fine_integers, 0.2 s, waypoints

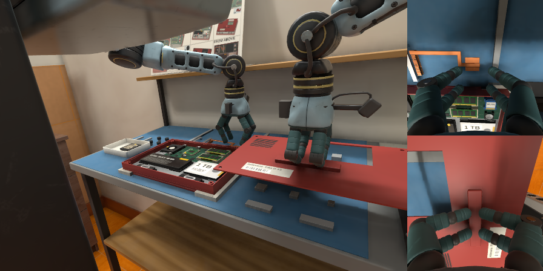R 287 -181 877, 0 1 -100, -100 0 0, 9, tips 19 -13 108, 19 13 109, -19 13 109, -19 -13 109. L 476 66 844, 0 3 -100, 0 -100 -3, 42, tips 18 29 131, 19 -29 131, -19 -29 131, -19 29 131. Base. Camera -114 -250 1073, 76 57 -30, 57 -81 -11
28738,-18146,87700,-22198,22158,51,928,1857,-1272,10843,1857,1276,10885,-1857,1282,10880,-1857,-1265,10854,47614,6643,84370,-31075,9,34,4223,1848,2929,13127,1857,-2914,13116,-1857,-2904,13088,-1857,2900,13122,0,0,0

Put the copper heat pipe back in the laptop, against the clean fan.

28728,-18142,87758,-22193,22152,35,0,1857,232,9534,1857,-919,8692,-1857,-915,8383,-1857,938,8549,47505,6951,82812,-31068,145,45,4247,1848,2936,13123,1857,-2910,13139,-1857,-2914,13081,-1857,2859,13109,-12,1,0
